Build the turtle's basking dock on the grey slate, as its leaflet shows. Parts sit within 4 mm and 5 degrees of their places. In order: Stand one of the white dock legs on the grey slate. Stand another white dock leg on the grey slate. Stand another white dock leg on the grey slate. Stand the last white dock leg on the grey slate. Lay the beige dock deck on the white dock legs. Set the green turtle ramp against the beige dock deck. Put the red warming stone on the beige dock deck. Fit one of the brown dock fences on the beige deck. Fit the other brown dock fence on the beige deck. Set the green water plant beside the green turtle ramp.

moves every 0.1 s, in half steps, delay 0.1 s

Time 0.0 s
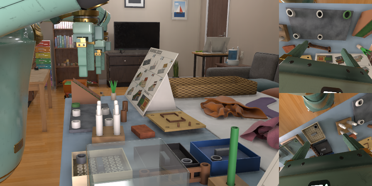C512 R465527444500600501499499600110e479479373 L459542551499600501499499600110e390482569

hold
B497501505
B490505519
R496498501 L496498501 B482510536
B474513551
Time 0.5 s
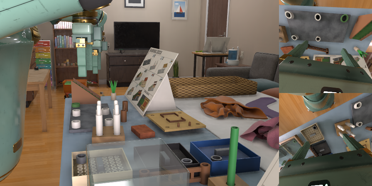C512 R462528448500600501495499600110e479479377 L452542555499600501495499600110e385482570

L495500503 B468515560
B466516564
B468515561
B473513553
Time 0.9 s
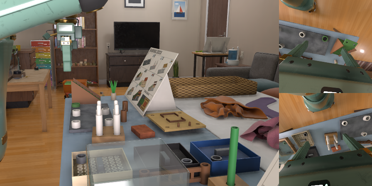C512 R444527469500600501478499597110e474479400 L415542573499600500477499597110e349482575

B480510539
B489506522
hold
hold
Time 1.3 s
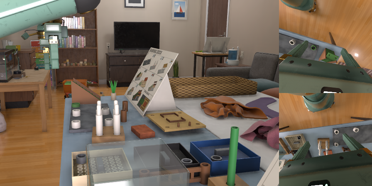C512 R433527478501600500468500595110e469479416 L394542579500600500468500595110e323482574

hold
hold
hold
hold
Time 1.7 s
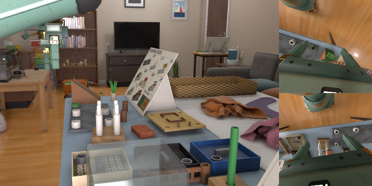C512 R433527478500600501468499595110e469479416 L394542579499600500468499595110e323482574

R503500496 L503500496500500500460
R512500480 L512500482500498500460
R526502460 L527504465500494500460
R548504434 L549508436500490500466
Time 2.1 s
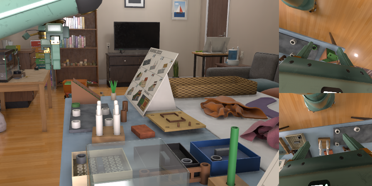C512 R435527476500600501468499595110e469479414 L396543577499600500467499594070e324482575

R561506416 L564510415500488502500e575582553
R557506419 L559510418498490502500
R546504434 L550510434498490500500e605666535
R540504443 L546510444498490498500e603628514
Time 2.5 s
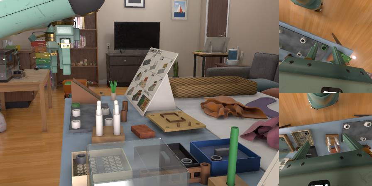C512 R446529459500600501468499595110e472481394 L408545561498600500460499592046e340499584

R546504432 L559504430502492498500e619574505
R562506414 L571508410502490500500e631532499
R570506404 L579510399502488500500e636500492
R570506402 L579512397500486500500e634482481
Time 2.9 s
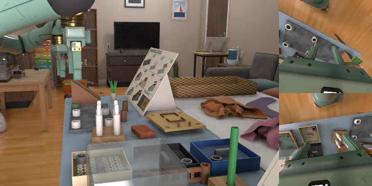C512 R457530444500600501468499595110e471482376 L421547544499600501453499588046e364518585

R557506415 L577510397498484500500e628476472
R541504437 L577510397498484500500e624482459
R526502462 L579512399498484498500e619484446
R511500484 L579514397498484498500
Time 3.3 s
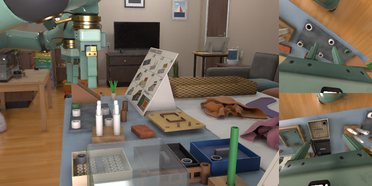C512 R468531427500600501468499595110e464485357 L437550522498600501443498582046e393514579

L579514397498486498500
L579514397498486498500e596506417
L577512399498484498500e585510411
L574512402498484498500e573510410
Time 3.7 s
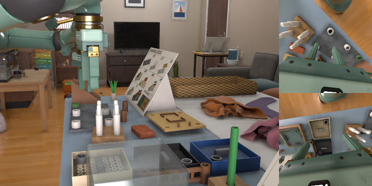C512 R469532426501600500468500595110e463485355 L454553500498600501435498576046e416512562

L563510419496488497500e554508421
L544508441496492497500e533508443
L525504466e519506465
L511502488498498498500
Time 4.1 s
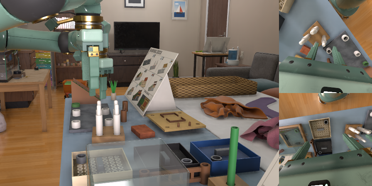C512 R469532426501600500468500595110e463485355 L466554485499600501429499570046e428512545

L502502498
hold
hold
hold
hold
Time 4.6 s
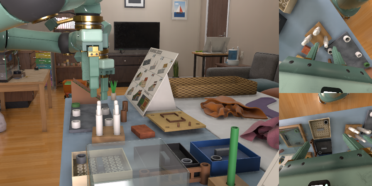C512 R469532426501600501468500595110e463485355 L466555484500600500429500570046e429513543

R498498502 L500498502
hold
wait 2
L497520504
L498542508500498500500
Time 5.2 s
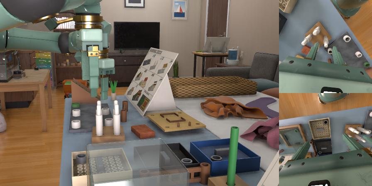C512 R469531427501600501468500595110e463485355 L466555484500600500429500570046e429513544

L499562506
L498570502e489562496
L498560500
L498540500
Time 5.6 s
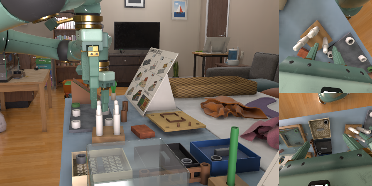C512 R469531427501600501468500595110e463485355 L466567485499600500428499569046e427523544

L498520500
hold
hold
L500498500500500500460
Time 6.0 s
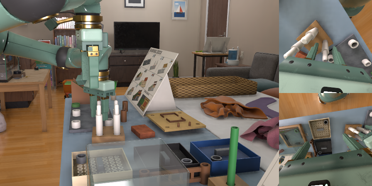C512 R469531427501600501468500595110e463485355 L466572485499600500428500569046e426527543

L500498500500500500460
L498500500500500500460
L498500500
hold
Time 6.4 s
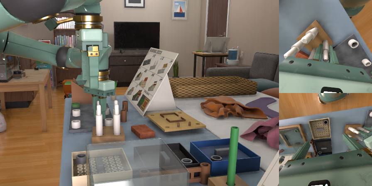C512 R469531427501600501468500595110e463485355 L466572485499600500428500569020e426527543

hold
L500478500
L500456500
L498434500
L498430500
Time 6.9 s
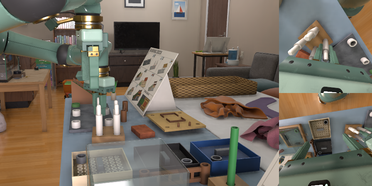C512 R469531427501600501468500595110e463485355 L466568485500600500428500569020e427524544

L500452500e506470501
Le500496498
hold
hold
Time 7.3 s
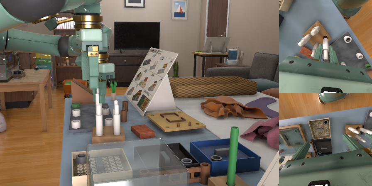C512 R469531427501600501468500595110e463485355 L466558485499600500428500569020e428517544

L486500518
L474502540
L458504567
L446504589e437510581
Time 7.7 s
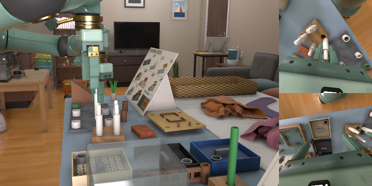C512 R469531427501600501468500595110e463485355 L464559489500600500428500569020e425517549

L437506602e422512587
L435508605e412508585
L435506605e403506577
L435506605
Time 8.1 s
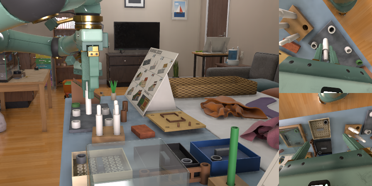C512 R469531427501600501468500595110e463485355 L452560510500600500428500569020e410519567

L435506603
L440508598
L454504577
L470502551
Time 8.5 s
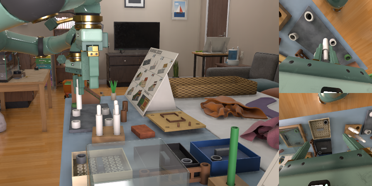C512 R469531427501600501468500595110e463485355 L439562532500600500428500570020e387519580

L485502524
L495500507
hold
hold
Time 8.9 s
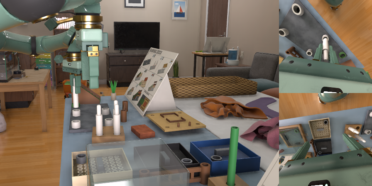C512 R469531427501600501469500595110e463485355 L435562539499600500428499570020e380518583

L500508500e498514498
L500518500
L500524498
L500524498
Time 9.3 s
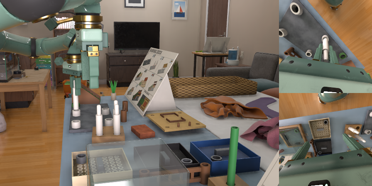C512 R469531427501600501468500595110e463485355 L435565539499600500428499569020e379520582

L498528500
L498528500
L498518500
hold
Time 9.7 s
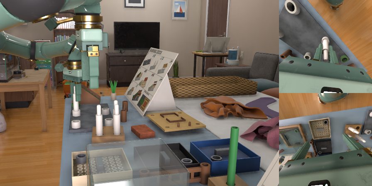C512 R469531427501600501468500595110e463485355 L435571539499600500428499569020e379523582

hold
hold
L500500500500500500520
hold
hold
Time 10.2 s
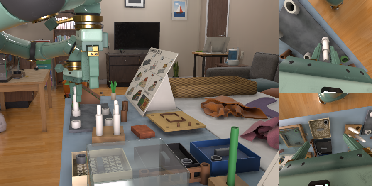C512 R469531427501600501468500595110e463485355 L435571539500600500428499569040e378524582

hold
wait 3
L498478500
L498452500
L500418500
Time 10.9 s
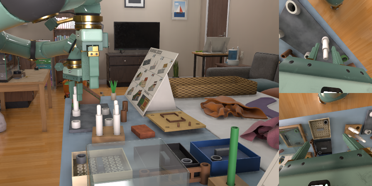C512 R469531427501600501468500595110e463485355 L435568539500600500428499570040e379523582

L505400493
L524410472
L547434448
L568466426500500500500e604484457
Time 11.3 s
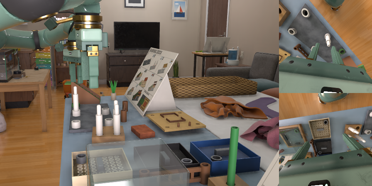C512 R469531427501600500468500595110e463485355 L438550535500600500428500570040e384512582

L581494410500500500506e611502444
L584510402e609510432
L585516400e601512422
L586520403e592516414
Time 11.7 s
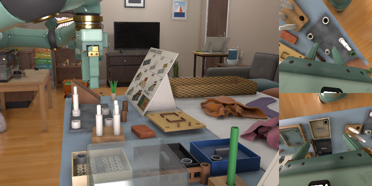C512 R469531427501600500468500595110e463485355 L455549516499600501428499569046e407510570

L586520403499500496500e581518408
L582520404e572518404
L577518411e560518404
L558514432e542516423
